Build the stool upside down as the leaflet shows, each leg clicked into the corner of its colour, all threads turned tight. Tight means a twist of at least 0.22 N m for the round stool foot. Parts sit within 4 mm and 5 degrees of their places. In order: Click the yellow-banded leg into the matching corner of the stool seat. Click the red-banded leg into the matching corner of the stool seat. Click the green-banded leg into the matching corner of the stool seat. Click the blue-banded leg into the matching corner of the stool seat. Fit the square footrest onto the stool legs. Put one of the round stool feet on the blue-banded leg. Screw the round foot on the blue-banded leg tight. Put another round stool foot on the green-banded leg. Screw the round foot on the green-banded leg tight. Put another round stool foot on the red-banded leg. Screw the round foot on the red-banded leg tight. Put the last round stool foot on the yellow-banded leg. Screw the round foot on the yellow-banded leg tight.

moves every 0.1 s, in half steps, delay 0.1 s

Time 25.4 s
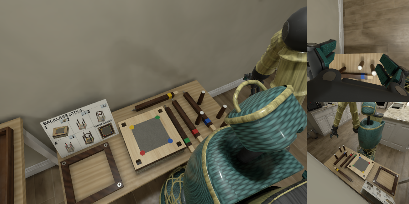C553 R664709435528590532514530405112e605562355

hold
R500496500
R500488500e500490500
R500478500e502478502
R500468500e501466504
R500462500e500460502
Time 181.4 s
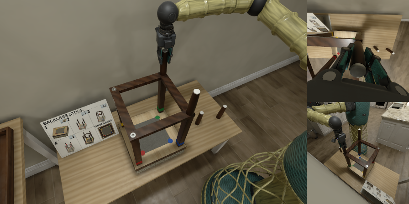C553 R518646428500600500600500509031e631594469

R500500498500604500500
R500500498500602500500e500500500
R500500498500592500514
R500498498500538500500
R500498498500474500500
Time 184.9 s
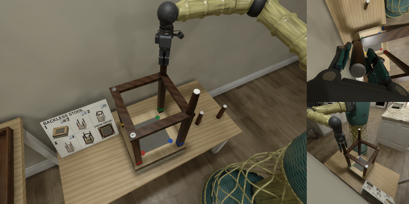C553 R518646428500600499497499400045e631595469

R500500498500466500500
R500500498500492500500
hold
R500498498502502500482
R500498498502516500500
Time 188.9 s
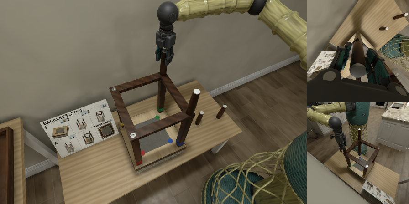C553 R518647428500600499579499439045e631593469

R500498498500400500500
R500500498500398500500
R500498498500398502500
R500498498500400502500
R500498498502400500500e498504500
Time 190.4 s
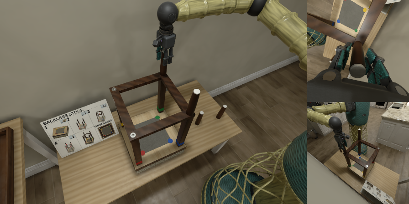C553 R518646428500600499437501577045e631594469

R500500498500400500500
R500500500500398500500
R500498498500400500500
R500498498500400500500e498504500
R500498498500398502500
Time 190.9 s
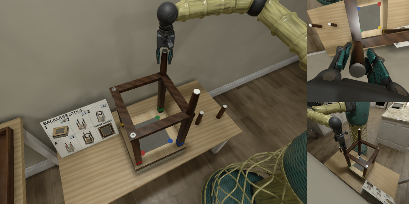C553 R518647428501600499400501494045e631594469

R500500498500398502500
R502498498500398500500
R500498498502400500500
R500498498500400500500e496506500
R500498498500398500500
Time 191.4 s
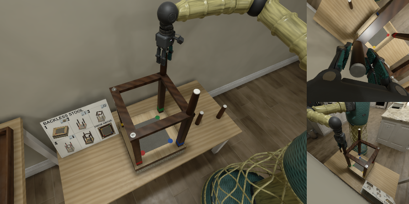C553 R518647428500600499447500415045e631594469

R500500500500400500500
R500500498500402500500
R500498496500434500500
R500498498500472502500
hold
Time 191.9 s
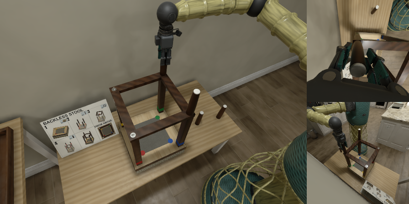C553 R518646428501600499521499402045e631595469

hold
R500500498502524500482
R500500498502550498500
R500498496500574498500e498502500
R500498498500592500500
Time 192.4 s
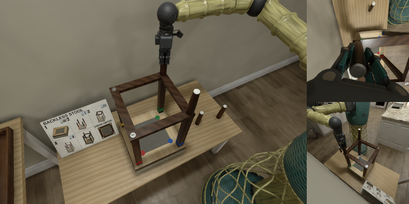C553 R518647428501600500497500400031e631594469

R500498498500600500500
R500498498500600500500
R500498498500600500500e500502500
R500498498500602500500
R500498498500602500500
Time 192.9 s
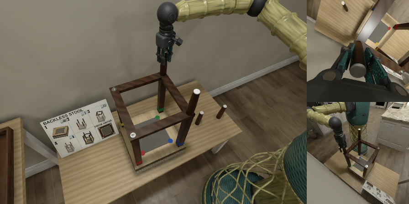C553 R518647428501600500418500443031e631594469

R500498496500602500500
R500498496500600500500e498502500
R500498496500600500500
R500498496500602500500
R500498496500602500500
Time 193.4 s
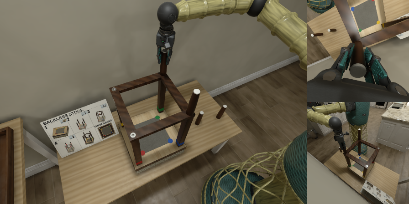C553 R518647428501600500406501533031e631594469

R498498498500600500500e498502500
R498498498500602500500
R498498498500602500500
R498498498500602500500
R498498498500600500500e498504500
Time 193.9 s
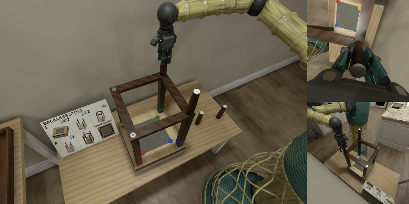C553 R518647428501600500472501596031e631594469

R498498498500600500500
R498498498500600502500
R498498498500602502500
R498498498500602500500
R498498498500600500500
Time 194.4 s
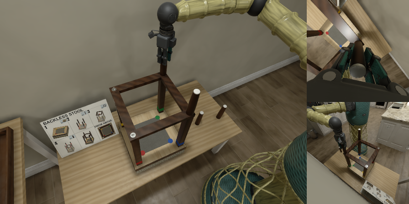C553 R518647428501600499562500579031e631594469

R498498498500602500500e498506500
R500498498500602500500
R500498498500602500500
R500498498500602500500
R500498498500600500500
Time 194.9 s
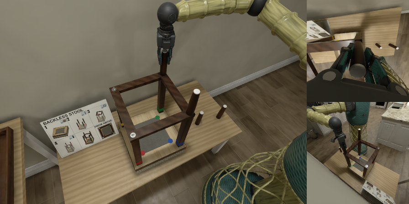C553 R518647428500600499600500496031e631594469

R498498498500602500500
R500498498500600498514
R500498498500560498500
R500498498500496500500e498506500
R500498498500444500500e498506500
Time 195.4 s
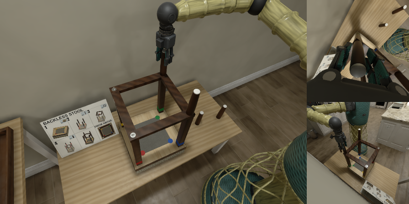C553 R518647428501600499571499429046e631593469

R500500498500416500500
R500500498500402500500
R500500498500398500500
R500498498500400502500e500504500
R500498498500400502500
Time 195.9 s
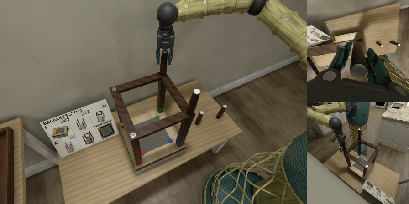C553 R518647428501600499600499506045e631593469

R502498498500398500500
R500498498500398500500
R500498498500400500500e498504500
R500498498500400500500
R500500500500400502500
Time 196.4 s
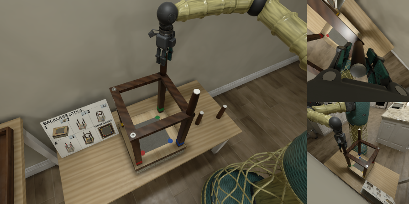C553 R518647428501600499554500584045e631594469

R500500498500398502500
R502500498500398500500e498504500
R500498498500398500500
R498498498500400500500
R500498498500400502500
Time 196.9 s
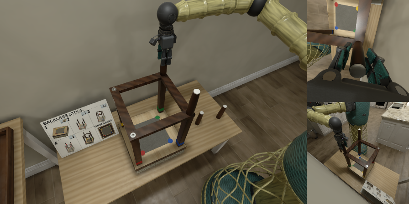C553 R518647428501600499463501593045e631594469

R500498498500398502500e500504500
R502498498502398500500
R500500498502400500500
R500498498500400500500
R500498498500400500500e498504500
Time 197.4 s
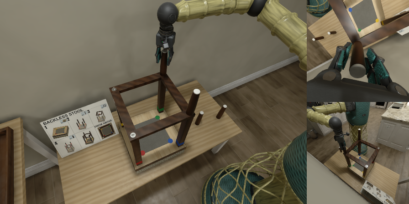C553 R518647428500600500403501524045e631594469

R500498498500424500500
R500500498500466500500
hold
hold
R500498498500524500480
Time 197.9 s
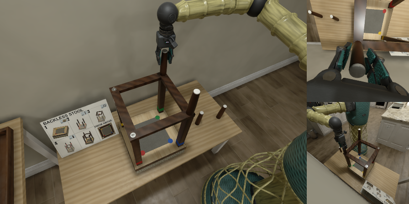C553 R518647428501600499402500480045e631595469

R500500500500550500500
R500500500500576500500
R500500498500594500500
R500500498500604500500e498502500
R500500498500604500500
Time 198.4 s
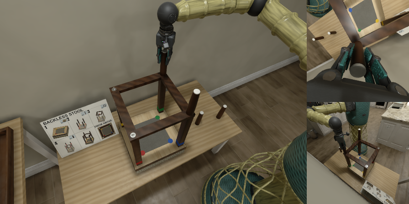C553 R518647428500600499409501541031e631594469

R500500498500604500500
R500500498500606500500
R500500498500604500500e498504500
R500500498500604498500
R500500498498604500500
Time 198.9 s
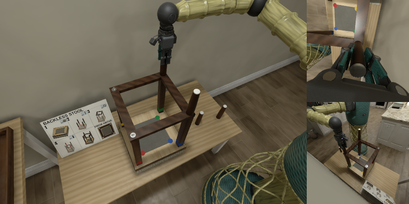C553 R518647428500600500484500599031e631594469

R500500498500604500500
R500500498500606500500
R500500498500604500500e498506500
R500500498500604500500
R500500498500604500500
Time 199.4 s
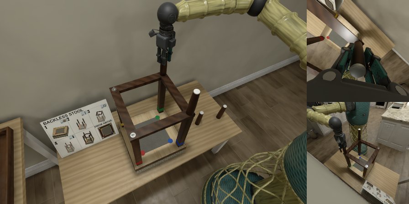C553 R518647428500600500572500569031e631594469

R500500498500598500500
R500500498500580500500
R500500498500560500500
R500500498500544500500
R498500498500528500500
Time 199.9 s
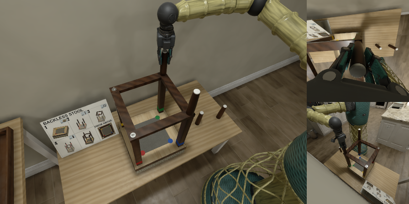C553 R518647428500600500600500503031e631593469

R498500498500514500500
hold
hold
R500500498500502500533
hold
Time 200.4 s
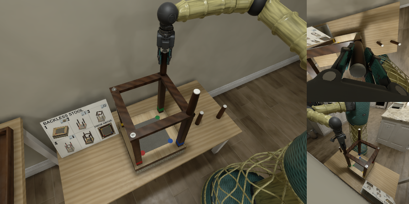C553 R518647428501600500600499494031e631593469

hold
hold
R500498498
hold
R500490498
R500470498
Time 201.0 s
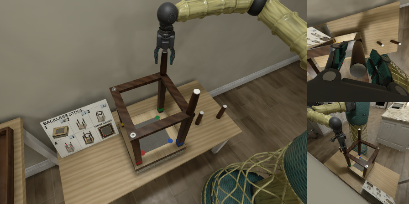C553 R518647428501600500600499493064e631593469

R500448498
R500434498
R504430497500498500500
R513432496502496500500e504494500
R531444494504492500503
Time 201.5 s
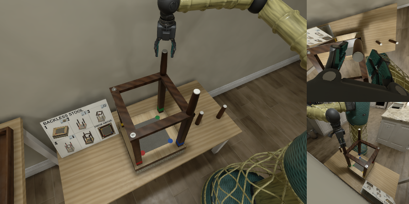C553 R518634428500600500600500494064e631590469

R560466489506484501500
R583486482508478503504
R595506479510474503500
R593530479510474501500
R579556479508478499500
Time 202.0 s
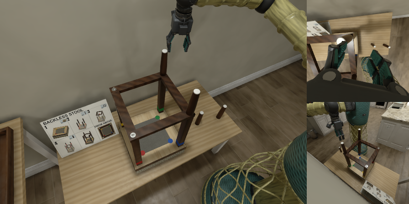C553 R535626425497600506599502510068e643592472

R563576482504482499503
R548592484502486498500
R538596485502488498500
R534598484502488498500
R534596484504488499500
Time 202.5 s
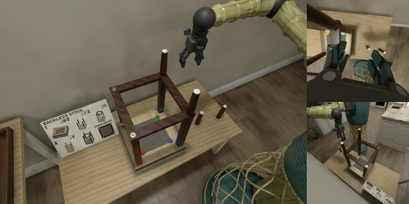C553 R551645421496599510597501525071e658599474

R538594487506488501500
R540594489507488505503
R542594489509486507500
R542592489513484508500
R543592491515484508500
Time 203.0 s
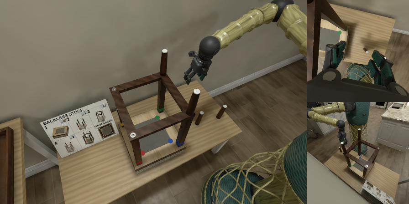C553 R561671417493599515593501536074e666604474

R543592493515484510500
R545590493517484512500
R547592494518484514500
R547592494518482514500
R545590493519482512500
